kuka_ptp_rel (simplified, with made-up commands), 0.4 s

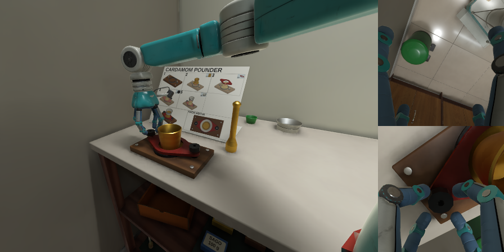R joints 79 37 -79 57 93 -84 -88, 575 -241 68, -9 -2 -100, -52 85 2, 39, tips 0 -26 123, 27 0 123, 0 26 123, -27 0 123. L joints 75 81 -39 120 -68 110 -28, 353 319 319, 0 0 -100, 0 -100 0, 126, tips 0 73 123, 73 0 123, 0 -73 123, -73 0 123. Torso joints 454. Base. Head -40 23. Camera 148 -59 263, 71 -59 -39, -64 -77 0

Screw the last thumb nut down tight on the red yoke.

R: PTP_REL {A1 -0.35, A2 -0.14, A3 -0.13, A4 -0.03, A5 -0.32, A6 0.45, A7 -49.22}
R: GRIP(39.3)
L: PTP_REL {A1 0.16, A2 0.00, A3 0.06, A4 -0.10, A5 0.12, A6 0.14, A7 0.01}
SET_torso({t1 -1.2})
